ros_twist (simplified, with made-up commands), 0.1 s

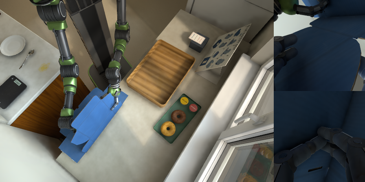R 608 -434 812, 43 54 -72, 44 57 69, 0, tips 0 2 141, 12 6 147, -12 6 147. L 570 -258 939, 40 -83 -39, 48 56 -68, 66, tips 0 42 146, 12 -41 147, -12 -41 147. Base. Camera 999 -258 2120, -32 18 -93, 56 83 -3

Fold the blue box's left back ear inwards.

right_twist: {linear: {x: 0.000, y: 0.000, z: 0.000}, angular: {x: 0.00, y: 0.00, z: 0.00}}
right_gripper: {position: 0.000}
right_thumb: {thumb_x: 0.000, thumb_y: 0.000, thumb_z: 0.000}
right_index: {index_x: 0.000, index_y: 0.000, index_z: 0.000}
right_middle: {middle_x: 0.000, middle_y: 0.000, middle_z: 0.000}
left_twist: {linear: {x: -0.025, y: -0.014, z: -0.003}, angular: {x: 0.09, y: -0.08, z: -0.03}}
left_gripper: {position: 0.052}
left_thumb: {thumb_x: 0.000, thumb_y: 0.000, thumb_z: 0.000}
left_index: {index_x: 0.000, index_y: 0.000, index_z: 0.000}
left_middle: {middle_x: 0.000, middle_y: 0.000, middle_z: 0.000}
cmd_vel: {linear: {x: 0.000, y: 0.000}, angular: {z: 0.00}}
